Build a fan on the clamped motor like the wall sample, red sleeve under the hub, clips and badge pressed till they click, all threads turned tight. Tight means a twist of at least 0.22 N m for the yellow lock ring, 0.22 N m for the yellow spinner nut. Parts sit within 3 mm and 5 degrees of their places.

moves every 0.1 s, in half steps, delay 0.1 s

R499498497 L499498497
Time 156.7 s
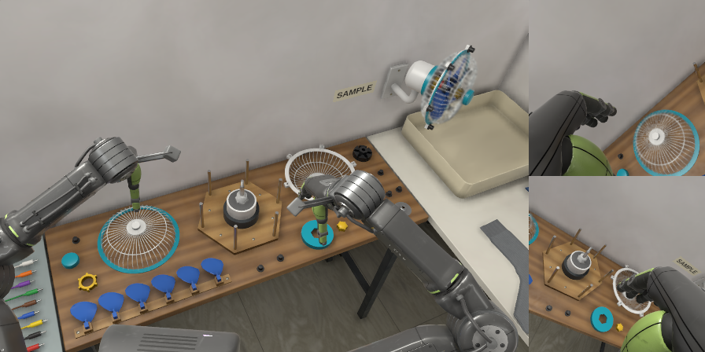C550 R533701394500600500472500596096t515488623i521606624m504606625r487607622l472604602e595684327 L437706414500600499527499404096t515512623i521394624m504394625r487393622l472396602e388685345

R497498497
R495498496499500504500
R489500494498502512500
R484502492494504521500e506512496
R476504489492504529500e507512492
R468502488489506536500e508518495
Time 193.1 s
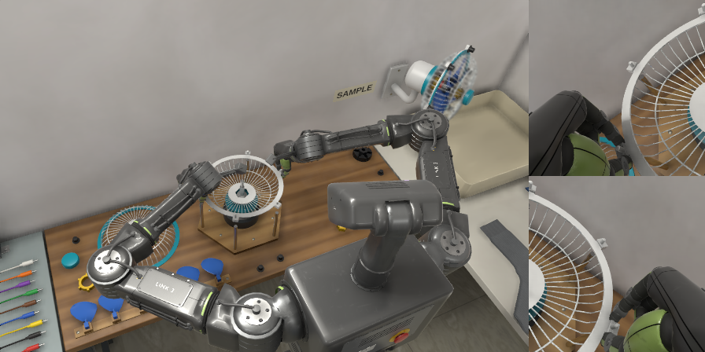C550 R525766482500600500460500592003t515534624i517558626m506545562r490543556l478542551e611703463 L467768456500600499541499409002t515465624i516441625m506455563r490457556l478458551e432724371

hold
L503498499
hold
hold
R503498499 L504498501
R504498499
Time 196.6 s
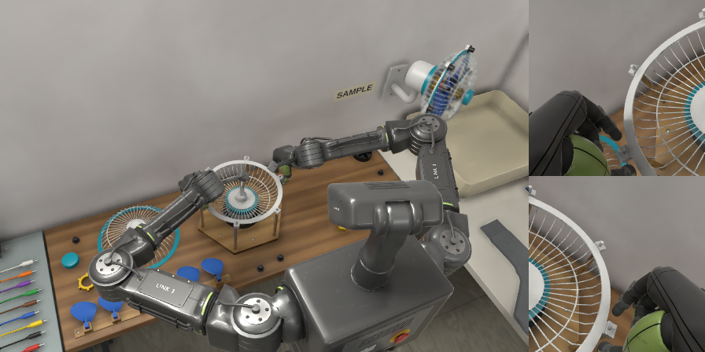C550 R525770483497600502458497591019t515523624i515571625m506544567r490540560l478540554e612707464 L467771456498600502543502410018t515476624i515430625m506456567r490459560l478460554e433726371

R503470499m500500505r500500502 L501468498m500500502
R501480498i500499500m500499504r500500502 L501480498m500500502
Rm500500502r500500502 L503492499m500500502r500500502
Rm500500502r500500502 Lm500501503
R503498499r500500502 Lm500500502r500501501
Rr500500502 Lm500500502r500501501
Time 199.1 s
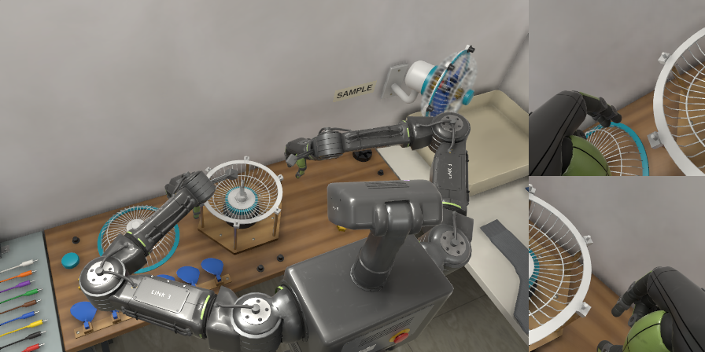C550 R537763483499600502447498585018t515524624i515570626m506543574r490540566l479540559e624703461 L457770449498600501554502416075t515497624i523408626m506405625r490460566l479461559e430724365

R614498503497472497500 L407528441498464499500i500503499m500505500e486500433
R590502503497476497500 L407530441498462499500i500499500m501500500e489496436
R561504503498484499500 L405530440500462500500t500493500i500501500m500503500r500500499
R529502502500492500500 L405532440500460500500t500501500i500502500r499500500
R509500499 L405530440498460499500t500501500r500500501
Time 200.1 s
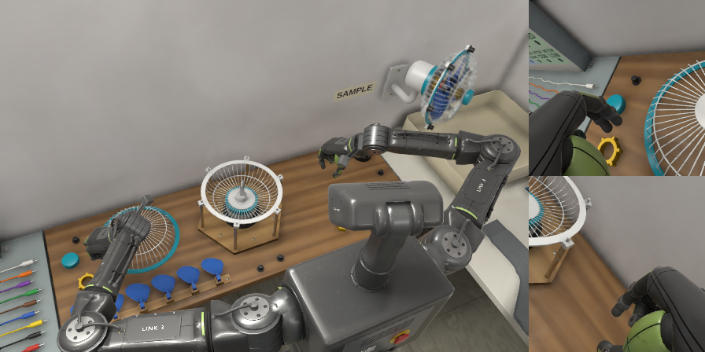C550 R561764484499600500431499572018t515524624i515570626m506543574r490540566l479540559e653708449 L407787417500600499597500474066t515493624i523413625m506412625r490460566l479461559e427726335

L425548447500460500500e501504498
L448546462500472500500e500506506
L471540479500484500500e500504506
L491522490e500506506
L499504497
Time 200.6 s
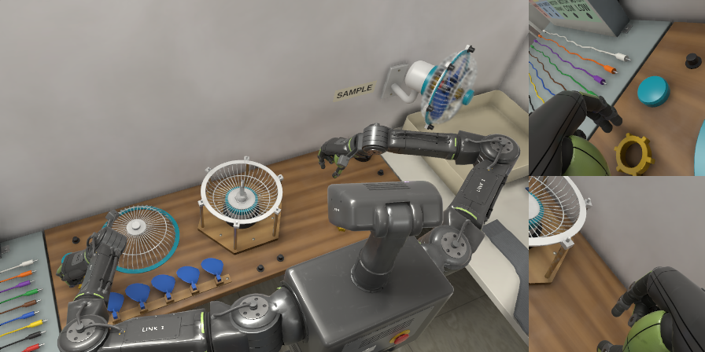C550 R561764484499600500431499572018t515524624i515570626m506543574r490540566l479540559e653708449 L392798407501600499600499499066t515493624i523413625m506412625r490460566l479461559e427727334

hold
R503498499
hold
hold
R503500499
R502500501
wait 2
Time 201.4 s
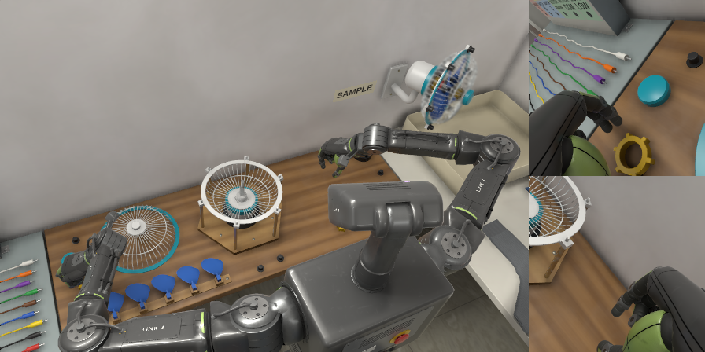C550 R561764485499600500431499572018t515524624i515570626m506543574r490540566l479540559e653708449 L392799407500600499600500500066t515493624i523413625m506412625r490460566l479461559e427728334

hold
L503498499500484500500
L502502501500468500500
L501506503500462500500
L502510501500466500500
L503518499500478500500
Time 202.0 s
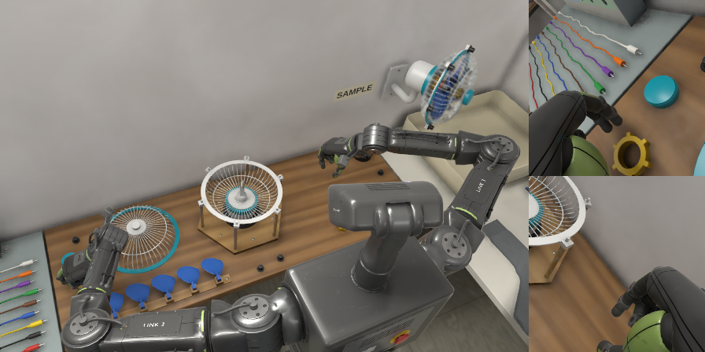C550 R561764485499600500431499572018t515524624i515570626m506543574r490540566l479540559e653708449 L392800407501600499598500518066t515493624i523413625m506412625r490460566l479461559e427730339

L503522499500490500500
L503514499
L503504499
hold
hold
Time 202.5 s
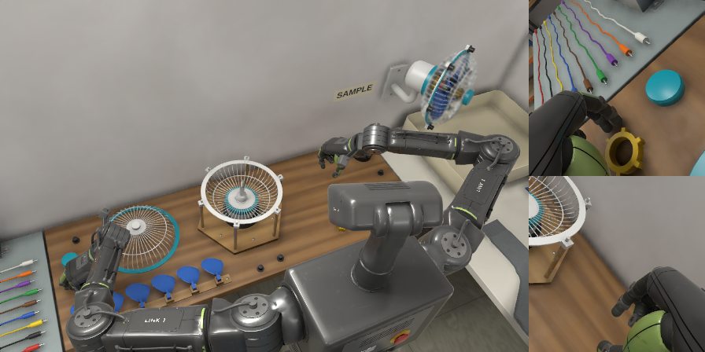C550 R561764484499600500431499572018t515524624i515570626m506543574r490540566l479540559e653708449 L392804408501600499596500528066t515493624i523413625m506412625r490460566l479461559e428732343

hold
Rt499497501i500505501m499500504
Rt499486502i502517502m499503520
Rt500473501i505527501m498524542
Rt500469498i504527498m498556545
Rt501477496i507520496m501556529
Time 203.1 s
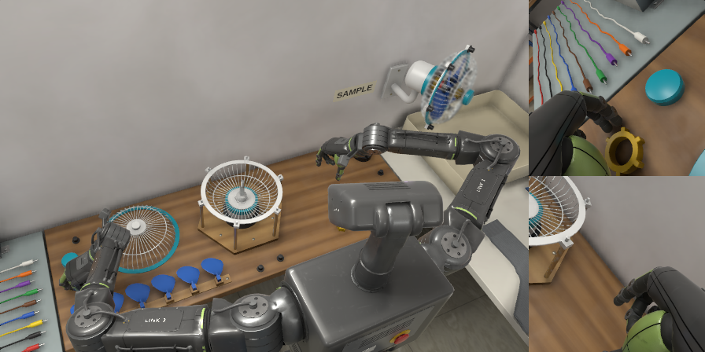C550 R561764485499600500431499572040t515511627i517586628m505546596r490540566l479540559e653708449 L392805408501600499596500528066t515493624i523413625m506412625r490460566l479461559e428732343

Rt500488497m502541509
Rm502517500
hold
hold
Rm500501500
R506502496t500506501i500496500m500492500 Lt500495500i500506500m500505500
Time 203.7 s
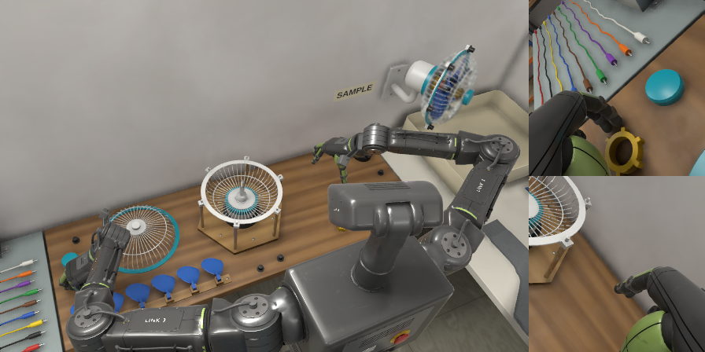C550 R561764485499600500431499572096t515488623i524602626m506606625r490540566l479540559e653708449 L392804408501600499596500528066t515493624i523413625m506412625r490460566l479461559e428732343

R520514490t500511501i500491500m500488500e515500488 L501498498
R542530485t500515501m500488500 Lm500505500
R566550477500500500500t500513500m500488500 L503498499501498503500t500496500i500505500m500505500
R584570469t500512500i500494499m500488500 Lt500496500i500505500m500505500
R589580466t500506500i500490499m500488500 L503498499500500500500t500496500i500505500m500505500
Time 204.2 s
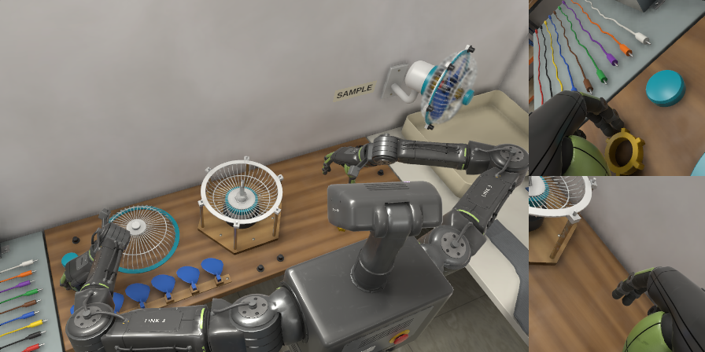C550 R569770482499600500431499572075t515503624i524592626m506592625r490540566l479540559e659711444 L392805407500600499596500529055t515488624i523419625m506418625r490460566l479461559e428732342

R586580467t500506500i500490500m500495500 Lt500496500i500505500m500505500
R584582467t500505500i500496500m500496500 Lt500496500i500504500m500505500
R580578467i500496500 Lt500501500i500504500m500505500
R561564473i500498500 Lt500494500i500502500m500502500r500500499
R538542484t501513499i500492499m500493499r500500498l500500499 Lt501481497i500507499m500507498r500500497l500499498
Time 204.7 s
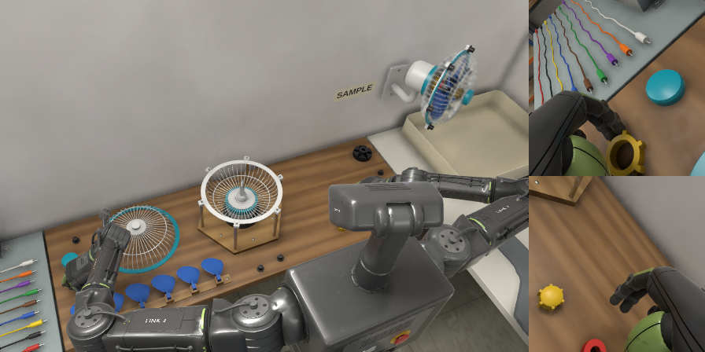C550 R593794473499600500431499572053t515513624i523581625m506581625r490540566l479540559e675720426 L392805407500600499596500529046t515486625i523426625m506425625r490460566l479461559e428732343

R518522492t500507500i500497500m500496500r500500499l500499500 L500498500t503468492i499512497m500511496l501500497
Rt500499500i500501500m500501500r500500501 L502494501t503468491i499514497m500514495r500500497
L509478503t503468491i499517497m499517495r500500497l501500497
Ri500502500m500503500r500500501 L524462511500498500500m499519494r500500497
L553448530500496500500i499516496r500500497l500500498
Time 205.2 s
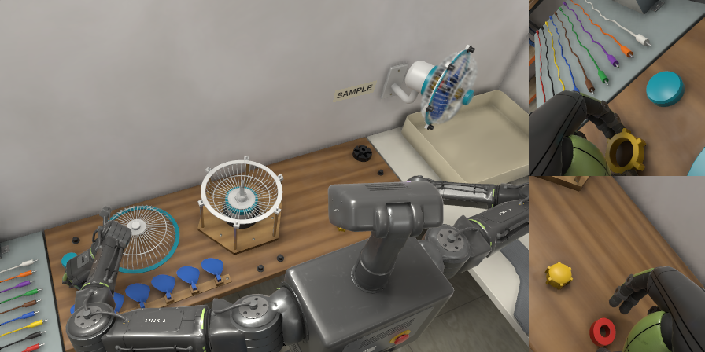C550 R596799471500600500431500572049t515515624i523580625m506580625r490540566l479539559e676721422 L393802408500600499596500529040t515481624i523427625m507424625r490460562l479461556e428732343

L581440546500494500500t502469491i499515496r500500497l500500498e501490543
L597440556500494500500e505494557
L602444558500492500500m497515495r500499497l500499498e509496569
L602448558500492500500
L602446558500490500500e519486588
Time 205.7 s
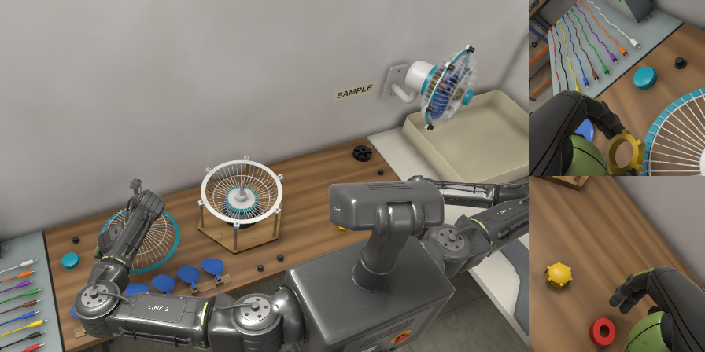C550 R596799471500600500431500572051t515514624i523580625m506580625r490540566l479539559e676721423 L416787422500600499594500535039t515482624i522428625m508426625r490460558l479460553e428730354

L604446559501490498500e525462596
L606446560499490497500r499499499l500499499e531442596
L603448557498490499500e539436597
L602448558500490500500e551432593
L602450558500490500500r500498499l500499499e563432591
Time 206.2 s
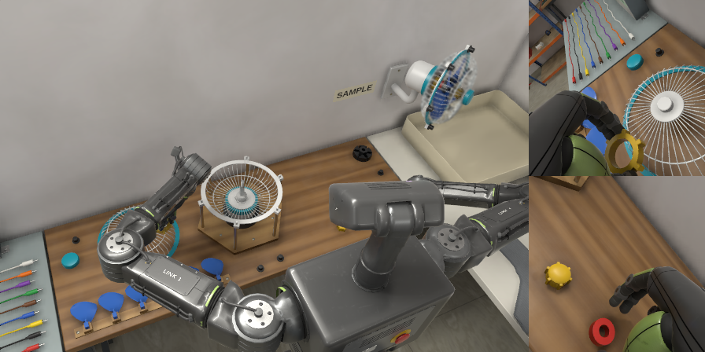C550 R597799471499600500431500572051t515514624i523580625m506580625r490540566l479539559e676721422 L444773439499600499590501543040t515482624i522427625m507426625r490459557l478459551e436719378

R501498498 L604448559501490498500e574436589
L604450559501492498500e583442581
L602452558501492498500e592444574
L605452557500494500500e607438569
L605456557500496500500e619440560
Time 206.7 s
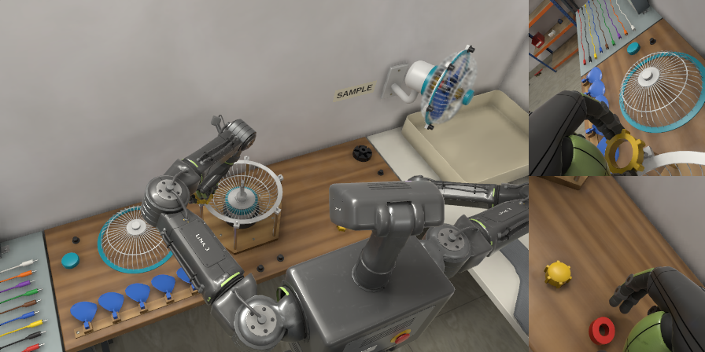C550 R597799472499600500431500572051t515514624i523580625m506580625r490540566l479539559e676721422 L472760455500600499586501551040t515482624i522427625m507426625r490457556l478458551e456703401

L603464557e624454551
L592478552501498498500e608494543
L567502537e572530535
L539532521e537552526
L514564509e508568518
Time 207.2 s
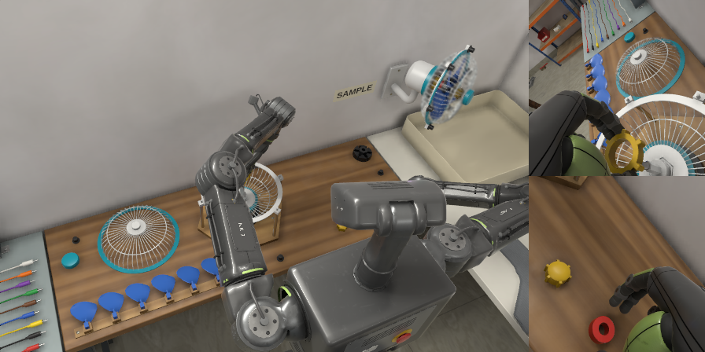C550 R597799472499600500431500572051t515514624i523580625m506580625r490540566l479539559e676721422 L494755469500600499585501553040t515482624i522427625m507426625r490457556l478458551e484697414

L502586501e493582512
L497584497502500501500e493574508
L499562497
L499530496
L499506496
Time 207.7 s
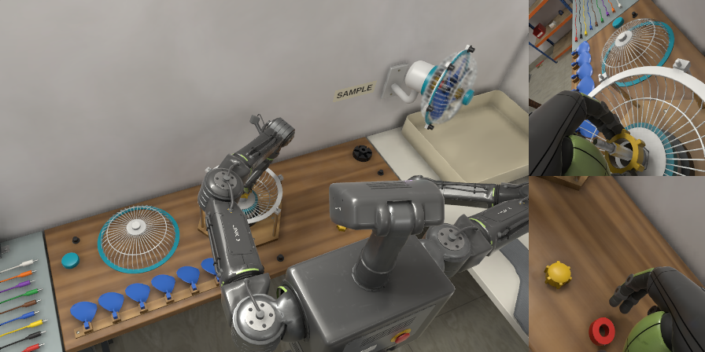C550 R597799472499600500431500572051t515514624i523580625m506580625r490540566l479539559e676721422 L496775470499600499585501553040t515482624i522427625m507426625r490457556l478458551e484714417

hold
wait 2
L499498497
R497496497 L497498497
R495496496
Li502515497
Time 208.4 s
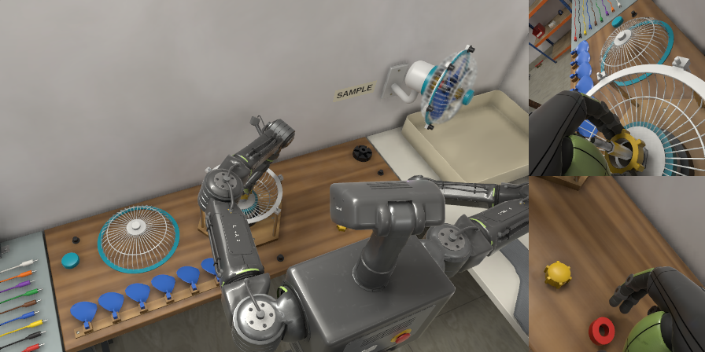C550 R597799472499600500431500572051t515514624i523580625m506580625r490540566l479539559e676721422 L496775470499600500585501553040t515482624i522427625m507426625r490457556l478458551e484714417

hold
hold
L498498495
L496500492502500501500
L496500492503500503500
